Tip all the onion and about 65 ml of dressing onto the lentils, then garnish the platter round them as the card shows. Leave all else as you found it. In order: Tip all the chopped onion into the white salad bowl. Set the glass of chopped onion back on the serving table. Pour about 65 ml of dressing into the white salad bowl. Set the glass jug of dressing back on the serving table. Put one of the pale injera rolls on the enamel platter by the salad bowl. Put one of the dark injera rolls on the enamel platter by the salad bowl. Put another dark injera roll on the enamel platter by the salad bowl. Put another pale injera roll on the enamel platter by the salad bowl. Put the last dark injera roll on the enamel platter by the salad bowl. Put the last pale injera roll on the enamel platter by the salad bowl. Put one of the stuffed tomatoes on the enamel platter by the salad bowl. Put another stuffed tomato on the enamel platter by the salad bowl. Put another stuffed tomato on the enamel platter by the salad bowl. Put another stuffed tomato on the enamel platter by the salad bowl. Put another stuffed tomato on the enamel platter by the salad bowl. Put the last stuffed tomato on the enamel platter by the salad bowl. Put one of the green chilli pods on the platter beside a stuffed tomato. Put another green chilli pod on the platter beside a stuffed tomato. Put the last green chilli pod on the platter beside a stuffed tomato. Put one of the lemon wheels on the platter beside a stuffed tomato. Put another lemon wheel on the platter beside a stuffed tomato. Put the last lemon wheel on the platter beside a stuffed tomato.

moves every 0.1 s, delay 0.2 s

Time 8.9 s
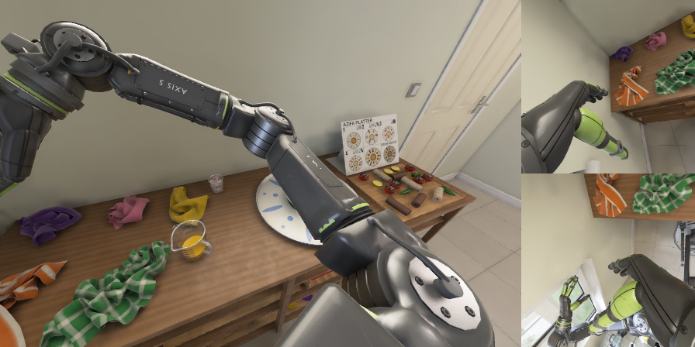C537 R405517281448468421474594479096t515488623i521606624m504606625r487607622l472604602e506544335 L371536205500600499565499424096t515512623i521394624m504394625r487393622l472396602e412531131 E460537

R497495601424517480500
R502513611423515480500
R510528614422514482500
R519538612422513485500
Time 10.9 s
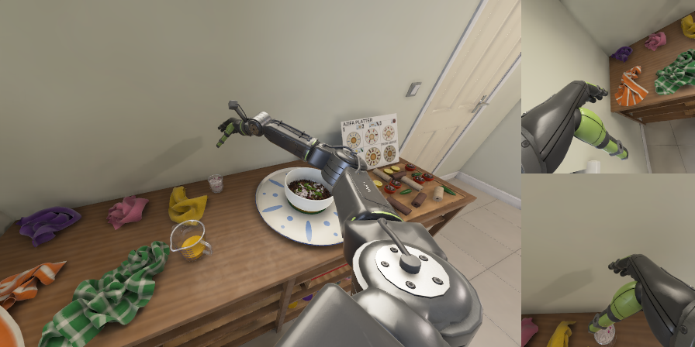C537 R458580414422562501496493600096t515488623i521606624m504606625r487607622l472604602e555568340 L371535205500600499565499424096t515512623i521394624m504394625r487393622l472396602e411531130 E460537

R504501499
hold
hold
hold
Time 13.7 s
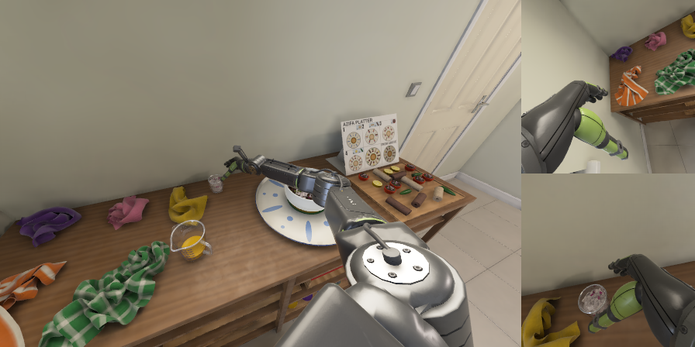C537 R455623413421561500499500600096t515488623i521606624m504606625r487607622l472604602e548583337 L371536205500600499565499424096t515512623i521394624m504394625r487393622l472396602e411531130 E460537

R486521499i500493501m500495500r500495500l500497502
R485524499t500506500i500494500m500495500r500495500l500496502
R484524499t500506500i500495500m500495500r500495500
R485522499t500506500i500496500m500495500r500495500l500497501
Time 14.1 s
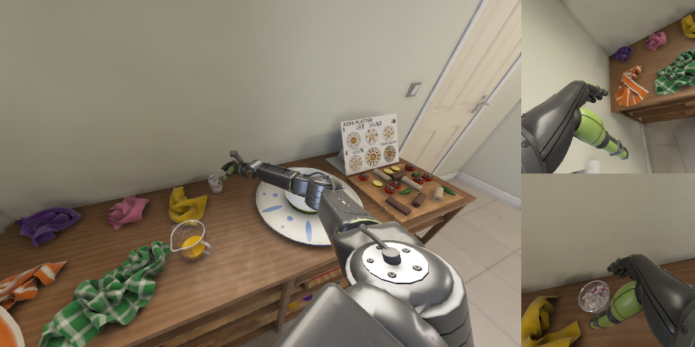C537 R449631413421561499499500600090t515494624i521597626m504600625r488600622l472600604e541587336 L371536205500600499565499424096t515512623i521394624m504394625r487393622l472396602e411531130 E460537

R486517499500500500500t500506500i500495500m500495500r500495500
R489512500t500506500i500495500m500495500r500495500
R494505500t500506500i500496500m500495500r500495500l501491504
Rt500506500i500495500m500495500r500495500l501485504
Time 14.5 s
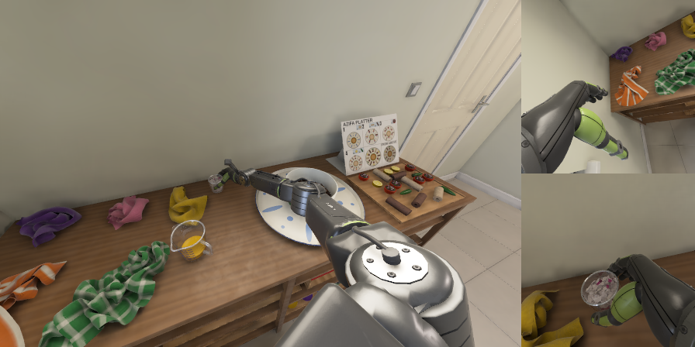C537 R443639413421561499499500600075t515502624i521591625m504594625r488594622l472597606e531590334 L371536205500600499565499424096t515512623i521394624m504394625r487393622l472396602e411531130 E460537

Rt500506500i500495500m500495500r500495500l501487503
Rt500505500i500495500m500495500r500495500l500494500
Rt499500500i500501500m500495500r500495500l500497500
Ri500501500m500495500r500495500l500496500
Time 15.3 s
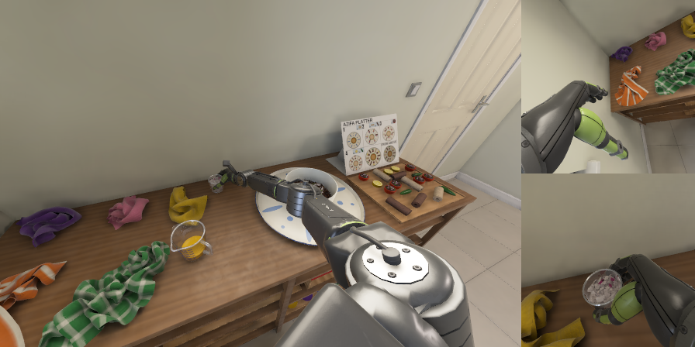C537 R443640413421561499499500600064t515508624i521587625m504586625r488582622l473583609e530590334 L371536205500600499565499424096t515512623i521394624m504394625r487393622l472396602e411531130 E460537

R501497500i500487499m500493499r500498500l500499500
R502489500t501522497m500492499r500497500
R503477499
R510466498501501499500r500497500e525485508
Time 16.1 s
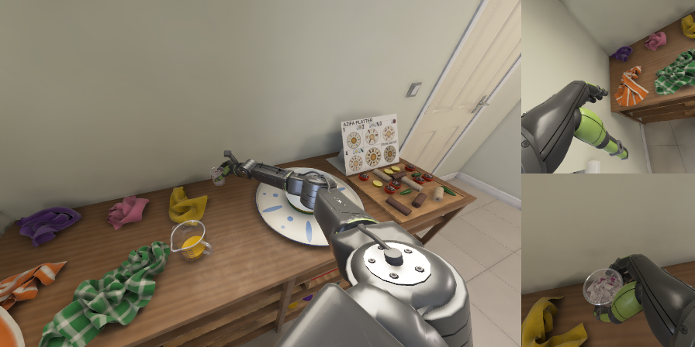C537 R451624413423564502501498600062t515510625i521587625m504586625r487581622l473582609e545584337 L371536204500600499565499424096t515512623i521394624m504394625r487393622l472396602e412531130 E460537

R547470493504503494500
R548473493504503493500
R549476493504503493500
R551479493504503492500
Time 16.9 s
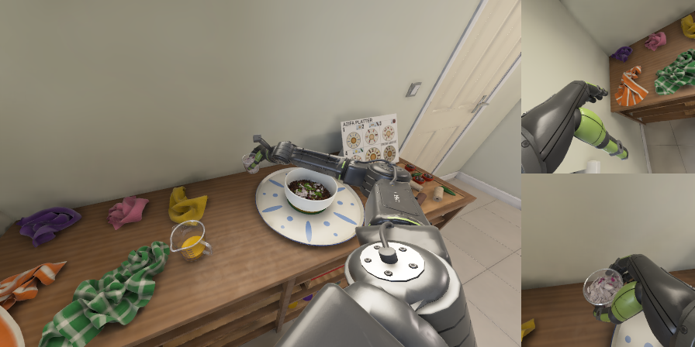C537 R496604408442579521511483598062t515510625i521587625m504586625r487581622l473582609e580569329 L371536205500600499565499424096t515512623i521394624m504394625r487393622l472396602e411531130 E460537

R553492493504505489500
R553493493504505489500
R553493493504505490500
R553494493504505490500
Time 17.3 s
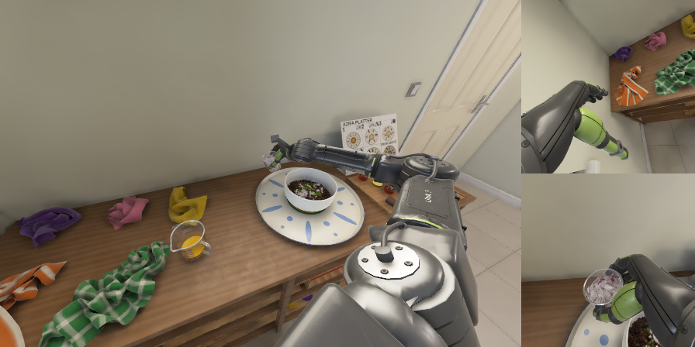C537 R516602406455585529515475596062t515510625i521587625m504586625r487581622l473582609e593558320 L371536205500600499565499424096t515512623i521394624m504394625r487393622l472396602e411531130 E460537

R553494493504505489500e519480477
R552495493504506488500e516481477
R552495493505505488500e514481477
R549499493505504485500
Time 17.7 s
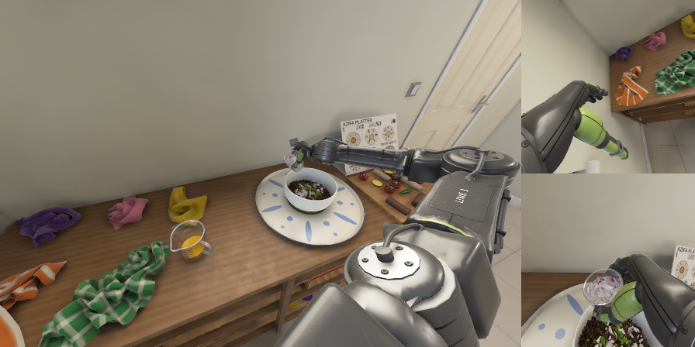C537 R539600404472588537518467593062t515510625i521587625m504586625r487581622l473582609e601549310 L371536205500600499565499424096t515512623i521394624m504394625r487393622l472396602e411531130 E460537

R544502493505503483500
R537506493505502482500
R532507493505501481500
R527508494505500481500
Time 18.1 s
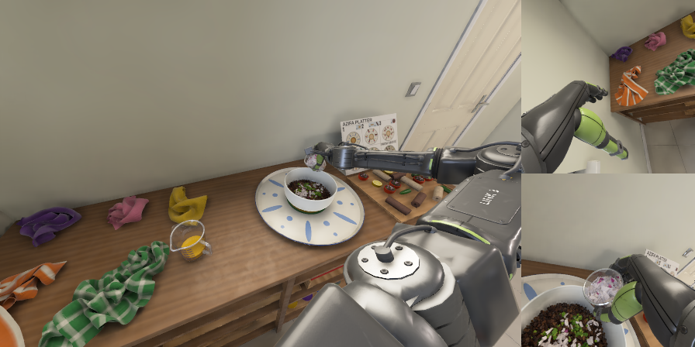C537 R561602401498589546512454588062t515510625i521587625m504586625r487581622l473582609e605542303 L371535205500600499565499424096t515512623i521394624m504394625r487393622l472396602e410531131 E460537

R523508495505500481500
R513508495505500482500
R503507496505500482500
R496506498505500482500
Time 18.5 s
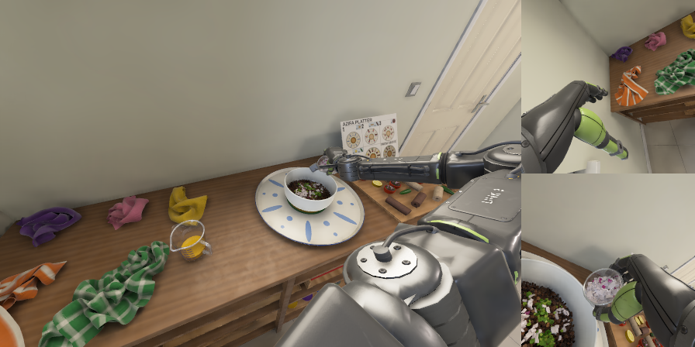C537 R570605400519583552500447585062t515510625i521587625m504586625r487581622l473582609e605541302 L371535205500600499565499424096t515512623i521394624m504394625r487393622l472396602e410531131 E460537

R494505499505500483500
R494504498504500485500t501524497i499487500r500497499l500499500
R494503498503500488500
R495502498503500489500
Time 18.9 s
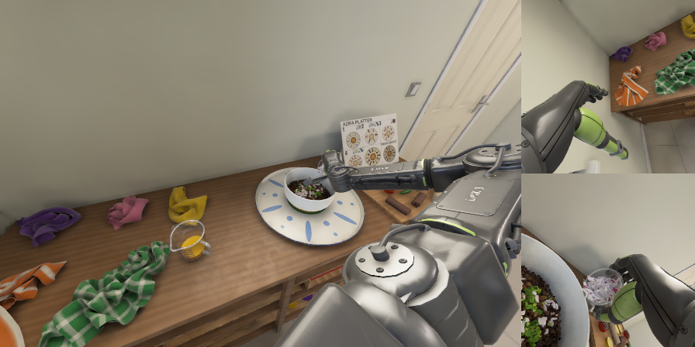C537 R569607399540571558485443581062t516510625i521587625m504586625r487580621l473582609e603545307 L371535205500600499565499424096t515512623i521394624m504394625r487393622l472396602e411531130 E460537

R495502498503500490500
R496502498502500490500
R495501499502500490500
R496500499503500490500
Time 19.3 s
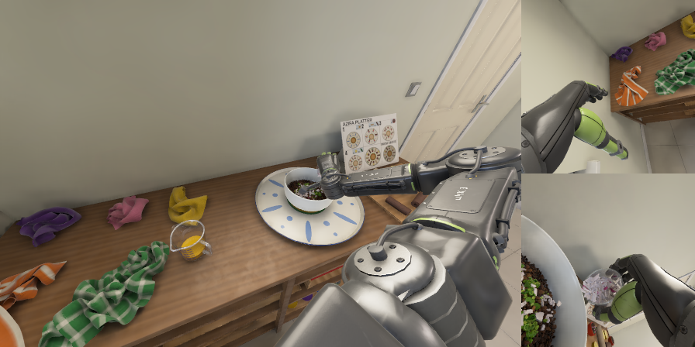C537 R568608399548563560477443579062t517510625i521587625m504586626r487580621l473582609e601549310 L371535205500600499565499424096t515512623i521394624m504394625r487393622l472396602e411531130 E460537

R495500499503500491500
R496500498502500491500
R496500498502500491500
R496500498502500491500
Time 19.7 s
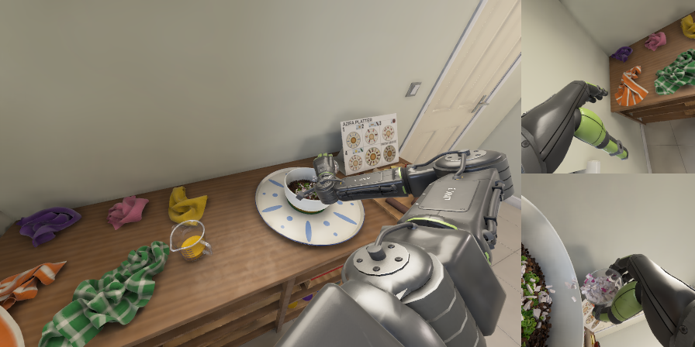C537 R567609398558552563468444576062t517510625i521587625m504586626r487580621l473582609e599552313 L371535205500600499565499424096t515512623i521394624m504394625r487393622l472396602e411531130 E460537

R495500499503500491500
R495500499503500491500
R496500498502500491500
R496500498502500491500
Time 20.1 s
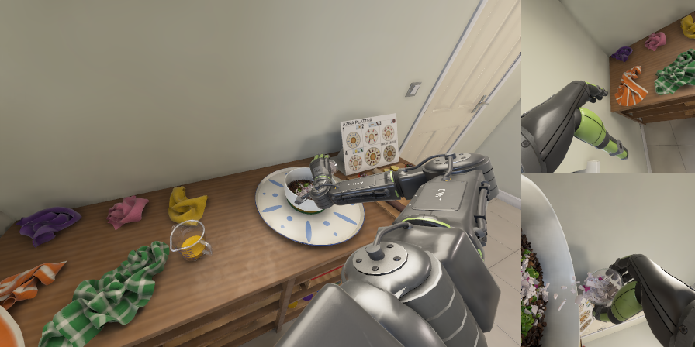C537 R565609398563543564462445574062t517510625i521587625m504586626r487580621l473582609e597555315 L371535205500600499565499424096t515512623i521394624m504394625r487393622l472396602e411531130 E460537

R496499499503500491500
R496499499503500490500
R495500498503500489500
R494500498503500488500
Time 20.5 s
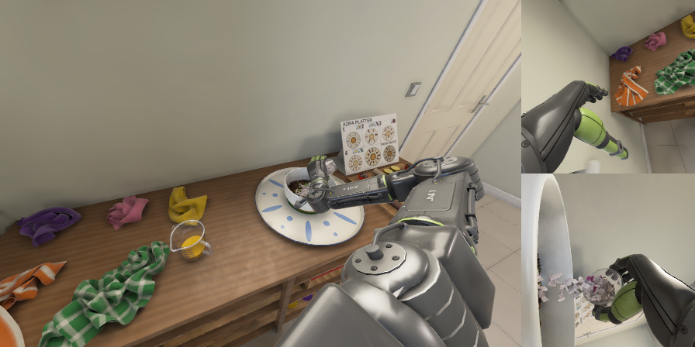C537 R564608398568532566455448572062t517510625i521587625m504586625r487580621l473582609e595559317 L371535205500600499565499424096t515512623i521394624m504394625r487393622l472396602e411531130 E460537

R494500498503500488500
R496500499503500490500
R497500499502500492500
R498500499501500495500
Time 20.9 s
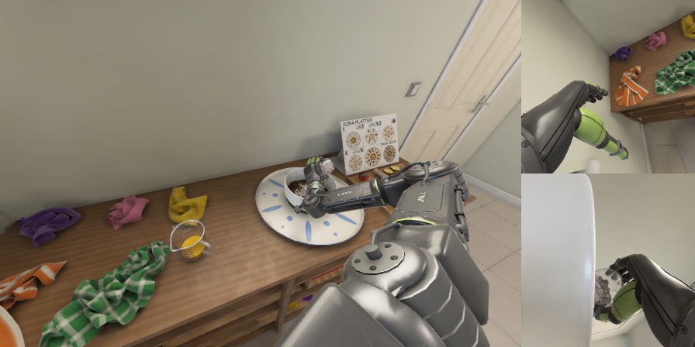C537 R562609397573516567446453570062t517510625i521587625m504586625r487580621l473582609e593563319 L371535205500600499565499424096t515512623i521394624m504394625r487393622l472396602e411531130 E460537

hold
hold
hold
hold
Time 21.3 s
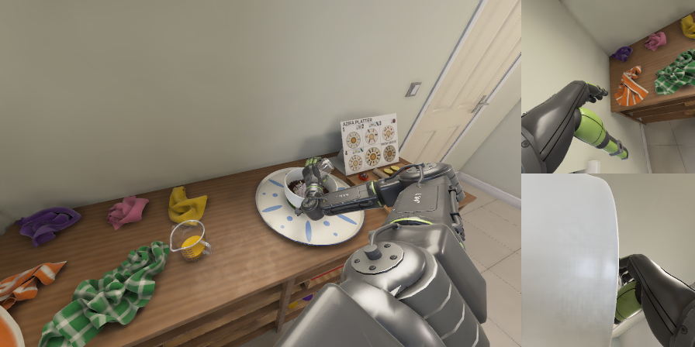C537 R562609397573513567444455570062t517510625i521587625m504586625r487580621l473582609e593564320 L371535205500600499565499424096t515512623i521394624m504394625r487393622l472396602e411531130 E460537

hold
R500499500
hold
hold
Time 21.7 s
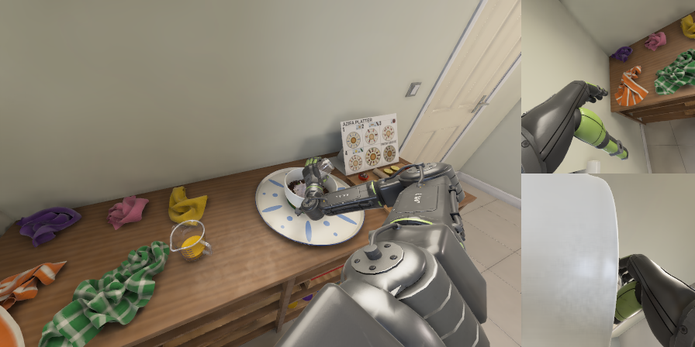C537 R562609397573513567444455570062t517510625i521587625m504586625r487580621l473582609e593564320 L371535205500600499565499424096t515512623i521394624m504394625r487393622l472396602e411531130 E460537

hold
hold
R501498500500500503500
R502497501499500507500
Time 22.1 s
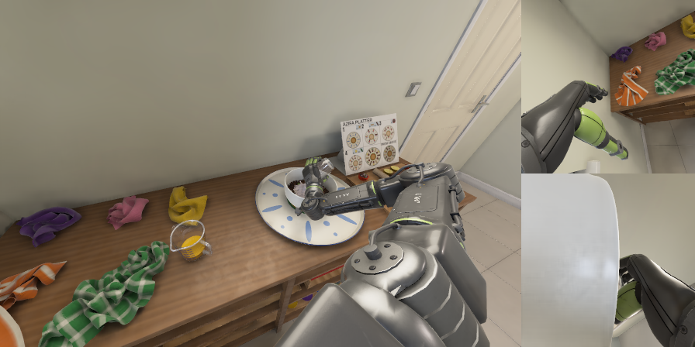C537 R562609397573513567444455570062t517510625i521587625m504586625r487580621l473582609e593564320 L371535205500600499565499424096t515512623i521394624m504394625r487393622l472396602e411531130 E460537

R504495501497500512500
R506495501496500515500
R507494501496500517500
R507494501495500518500
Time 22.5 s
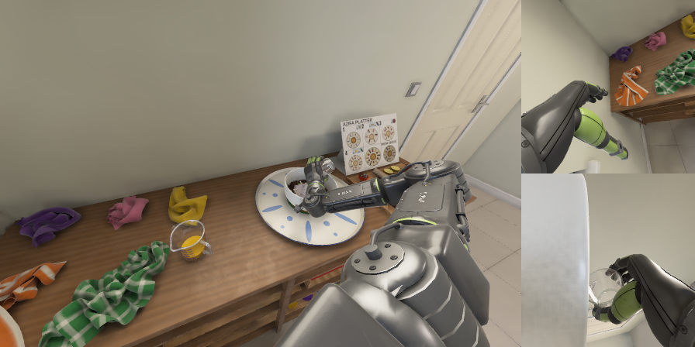C537 R563608398570527566452449572061t517510625i521587625m504586625r487580621l473582609e595560318 L371535205500600499565499424096t515512623i521394624m504394625r487393622l472396602e411531130 E460537

R507494501495500518500
R507494502496500518500
R507494502496500518500
R507492501495500517500
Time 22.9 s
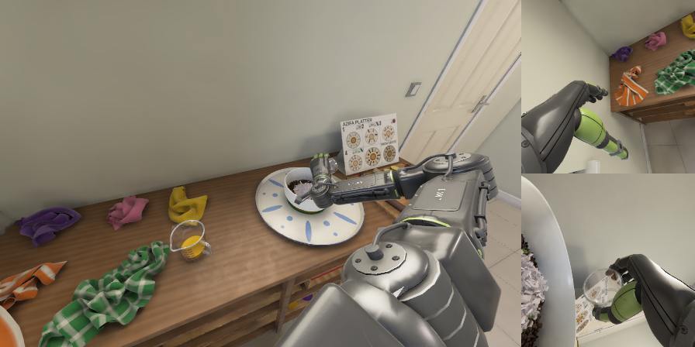C537 R566607398559549563467443575061t517510625i521587625m504586625r487580621l473582609e598553314 L371535205500600499565499424096t515512623i521394624m504394625r487393622l472396602e411531130 E460537

R507491501495500517500
R507491501495500518500
R507492502495500518500
R507492502495500517500
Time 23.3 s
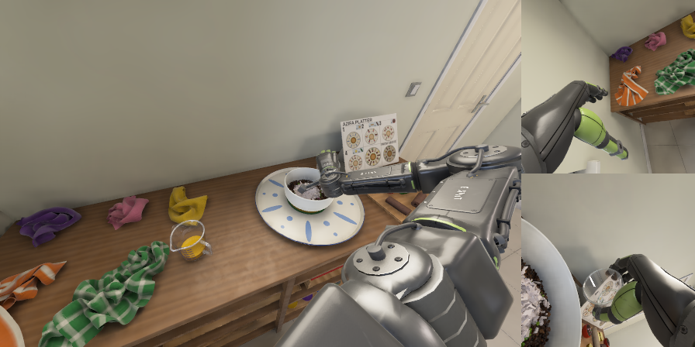C537 R568605399544568559482443580062t517510625i521587625m504586625r487580621l473582609e602546308 L371535205500600499565499424096t515512623i521394624m504394625r487393622l472396602e411531130 E460537

R505492502496500517500
R501492502496500518500
R493493503495500518500
R485493504495500518500
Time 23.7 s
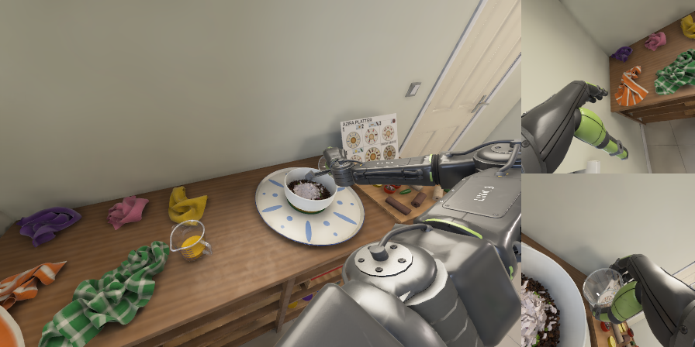C537 R569602400521582553498446584062t517510625i521587625m504586625r487580621l473582609e605541303 L371535205500600499565499424096t515512623i521394624m504394625r487393622l472396602e410531131 E460537

R480493505495500518500
R477493505496500517500
R474494505495500517500
R470496505495499518500
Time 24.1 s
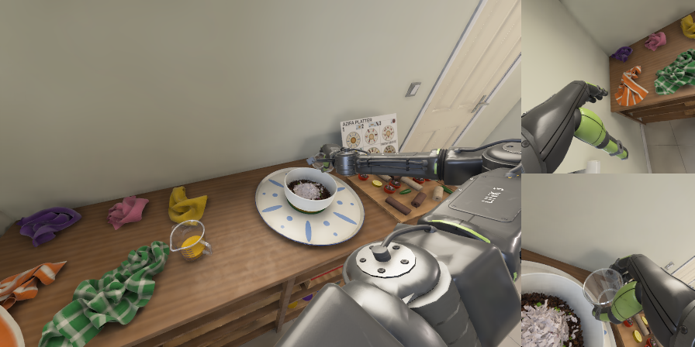C537 R560600402498588547512454588062t517510625i521587625m504586625r487580621l473582609e605541303 L371535205500600499565499424096t515512623i521394624m504394625r487393622l472396602e411531131 E460537

R463497506495498517500
R456499506495496516500
R451501506495495514500
R449502506496495512500
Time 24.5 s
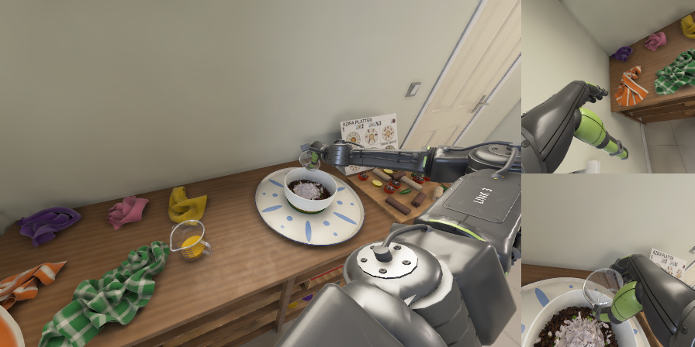C537 R542600404474589539518465592061t517510625i521587625m504586625r487580621l473582609e602546308 L371535205500600499565499424096t515512623i521394624m504394625r487393622l472396602e411531131 E460537

R448503506496495510500
R448503506496495510500
R448504506496495510500
R449504505496495510500
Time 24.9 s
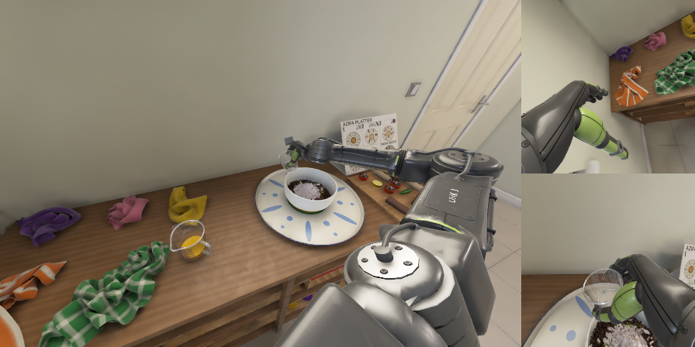C537 R522601406459586531516473595061t517510625i521587625m504586625r487580621l473582609e595556318 L371535205500600499565499424096t515512623i521394624m504394625r487393622l472396602e411531130 E460537

R449504505496494510500
R449505505496494510500e473517520
R449507506496495510500
R449508506496496509500
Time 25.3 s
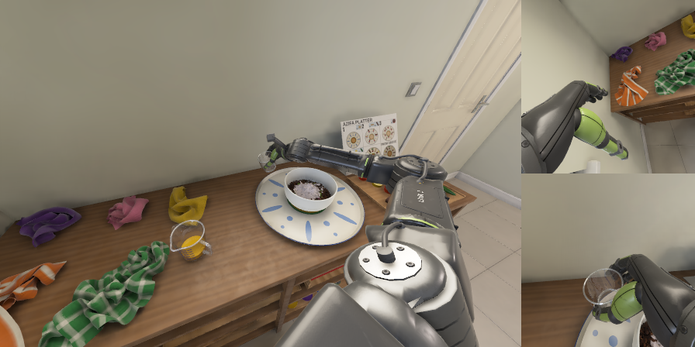C537 R500604408445581521511482598061t516510625i521587625m504586625r487580621l473582609e584565327 L371535205500600499565499424096t515512623i521394624m504394625r487393622l472396602e411531130 E460537

R450513505496496509500
R451515505497496509500
R453518504497496508500
R454520504496496507500
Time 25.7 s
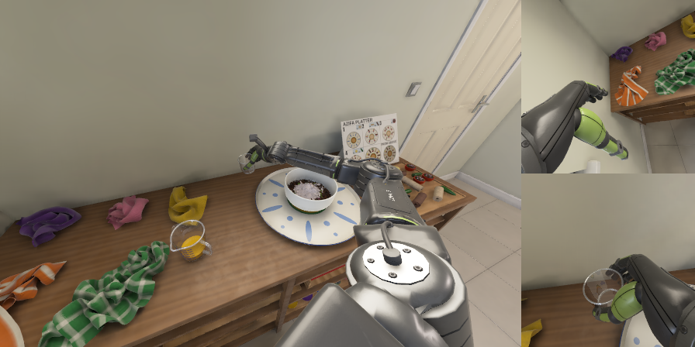C537 R477609410433573512507489599061t516510625i521587625m504586625r487580621l473582609e569573334 L371535205500600499565499424096t515512623i521394624m504394625r487393622l472396602e411531130 E460537

R455524504496497507500
R456526505497498507500
R458528504497498506500
R461528504497498505500
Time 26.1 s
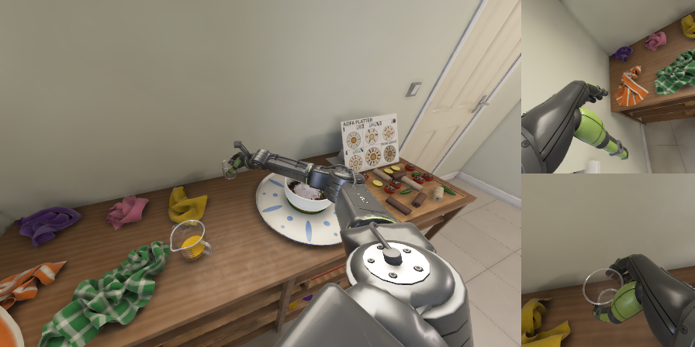C537 R457619412425567504502496600061t516510625i521587625m504586625r487580621l473582609e551582337 L371535205500600499565499424096t515512623i521394624m504394625r487393622l472396602e411531130 E460537

R471528503498498504500
R483527502499499503500
R493523502
R499519501
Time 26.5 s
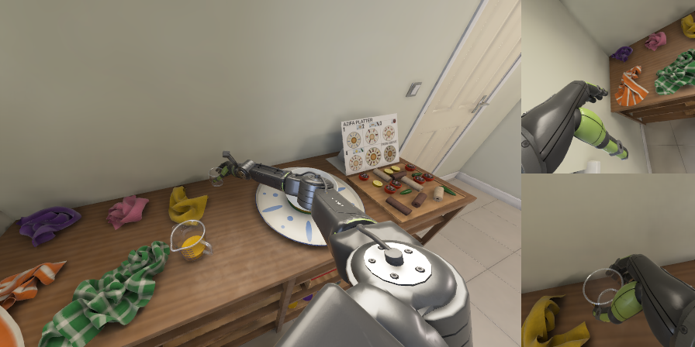C537 R444632413421562500499500600061t516510625i521587625m504586625r487580621l473582609e535587336 L371536205500600499565499424096t515512623i521394624m504394625r487393622l472396602e412531130 E460537

R501516500
R501513499
R501507499e493501500
Re497497501
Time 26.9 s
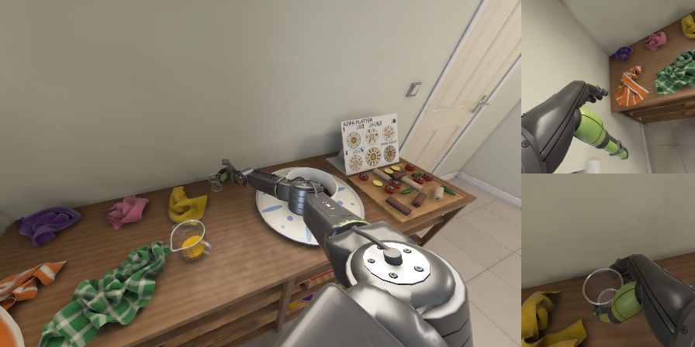C537 R442640413421561500499500600061t516510625i521587625m504586625r487580621l473582609e530589335 L371535204500600499565499424096t515512623i521394624m504394625r487393622l472396602e411531130 E460537

hold
R502501500499500500500
hold
hold
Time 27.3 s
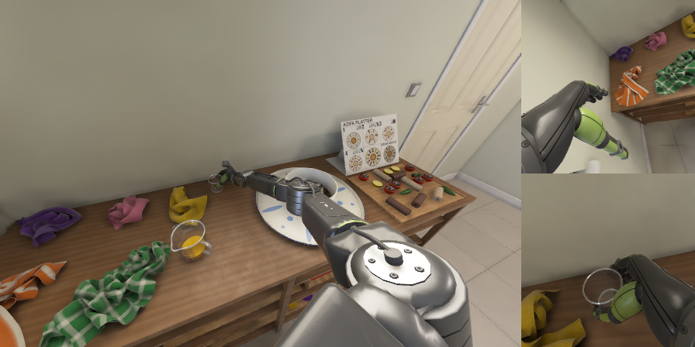C537 R442640414421561500499500600061t517510625i521587625m504586625r487580621l473582609e529589335 L371536205500600499565499424096t515512623i521394624m504394625r487393622l472396602e411531130 E460537

Rt500522497i499488499
Rt500516499i500496499m500496499
Rt499496502i500510498m500505499r500506500l499504499
Rt499471494i500530490m500524494r500522498l499515496
Rt502457484i500540483m500536488r500540490l498527489
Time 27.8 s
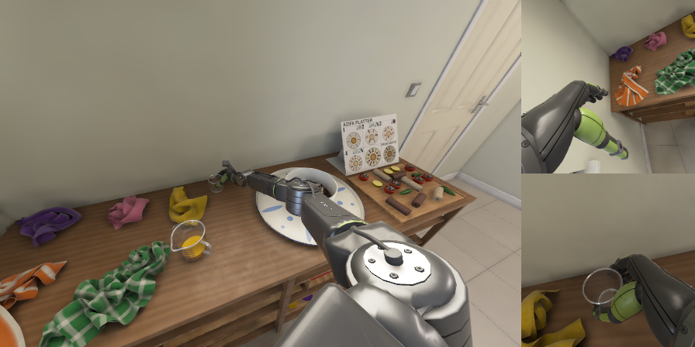C537 R442640414421562499499500600064t518509625i521589625m504587625r487581621l472582609e529589335 L371536205500600499565499424096t515512623i521394624m504394625r487393622l472396602e411531130 E460537

Rt498464484m500536486r500540486l497535479
Rt498479486m500521489l498529478
Ri500505496m500511493
Rt499497496r500506495
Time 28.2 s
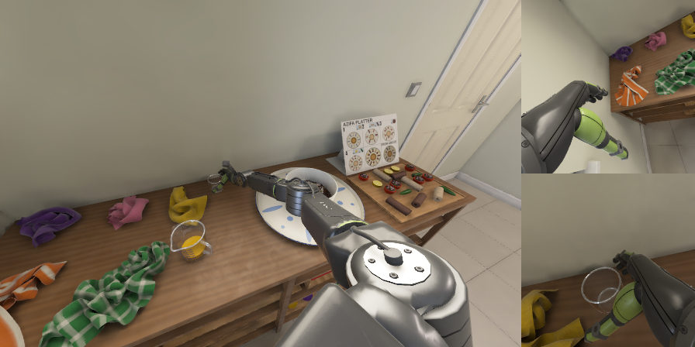C537 R443641413421562499499500600096t517469612i521627609m504624613r487622611l470615594e529589335 L371536205500600499565499424096t515512623i521394624m504394625r487393622l472396602e411531130 E460537

R502497499t500499498
R507490499
R513481500
R519473499
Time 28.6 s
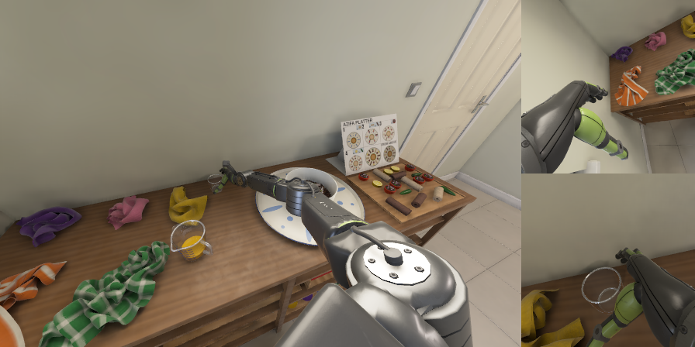C537 R443640413421562499499500600096t515464606i521630607m504630608r487630604l469625583e531588335 L371536205500600499565499424096t515512623i521394624m504394625r487393622l472396602e411531130 E460537

R521467497
R518465489
R512466478500499499500
R502471465
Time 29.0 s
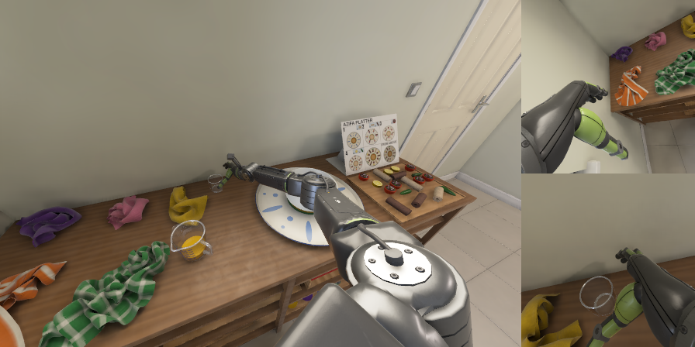C537 R451626412421562500500500600096t515464606i521630607m504631608r487630604l469625583e545584337 L371536205500600499565499424096t515512623i521394624m504394625r487393622l472396602e411531130 E460537

R493475454500499498500
R488478449500498498500e516498497
R488479448500498498500
R487480448499498498500
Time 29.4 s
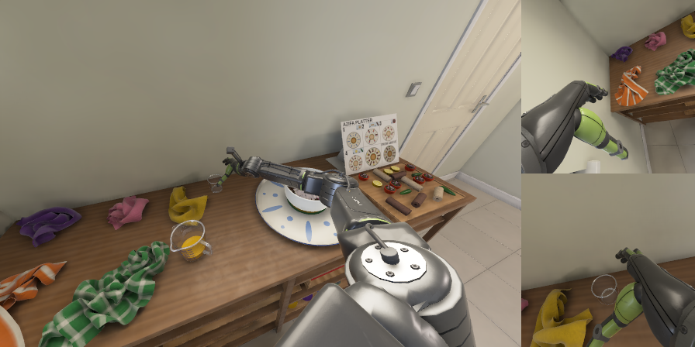C537 R450615395423564500499499600096t515464606i521630607m504631608r487630604l469625583e556583336 L371536205500600499565499424096t515512623i521394624m504394625r487393622l472396602e411531130 E460537

R487480448499498497500
R487480448499498497500
R487480448500498497500e492498503
R488480448500498498500e488498504
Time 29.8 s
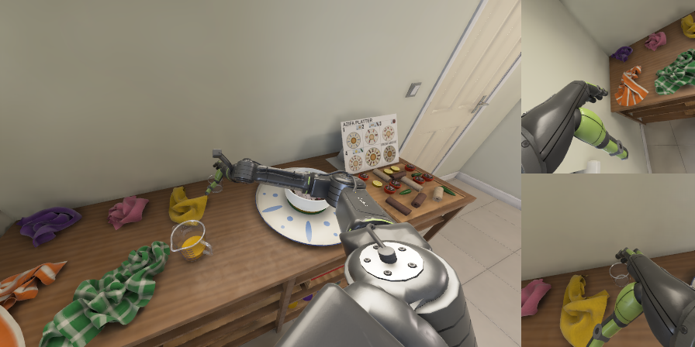C537 R445608376425567498497500600096t515464606i521630607m504631608r487630604l469625583e557583335 L371536205500600499565499424096t515512623i521394624m504394625r487393622l472396602e411531130 E460537

R488480448500498498500e483500504
R488480448499498497500e477501504
R487479449499498497500e471498505
R487480449500498497500
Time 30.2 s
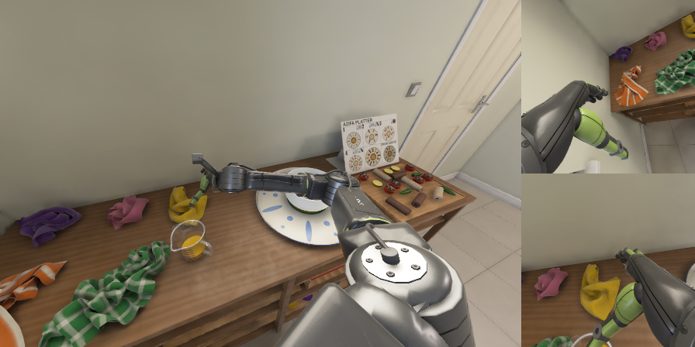C537 R440599354428569498496499600096t515464606i521630607m504631608r487630604l469625583e550583337 L371536205500600499565499424096t515512623i521394624m504394625r487393622l472396602e411531131 E460537

R488480449500498497500
R488482449500498497500
R487487450500499497500
R484498454500499497500e454501494
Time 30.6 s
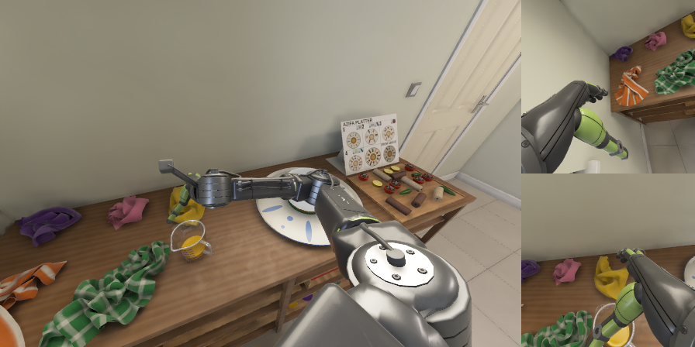C537 R435591332431572496494500600096t515464606i521630607m504631608r487630604l469625583e534582338 L371536205500600499565499424096t515512623i521394624m504394625r487393622l472396602e411531131 E460537

R482511460500498497500e459504490
R483524471500498497500e472511489
R485532482500499498500e483516489
R489530491500499499500e492514491
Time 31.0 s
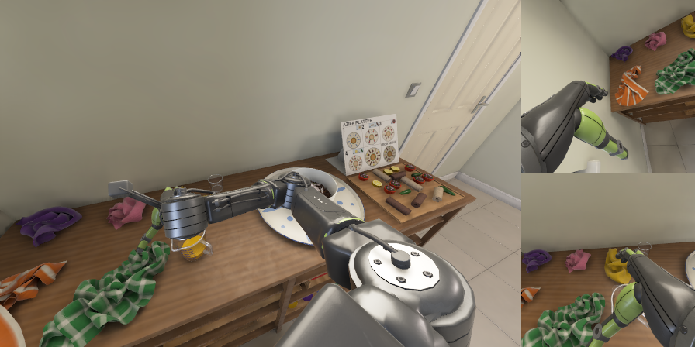C537 R427595312435575495492500600096t515464606i521630607m504631608r487630604l469625583e517585335 L371536205500600499565499424096t515512623i521394624m504394625r487393622l472396602e411531131 E460537

R493523497500499499500
R498512499
hold
R501499500
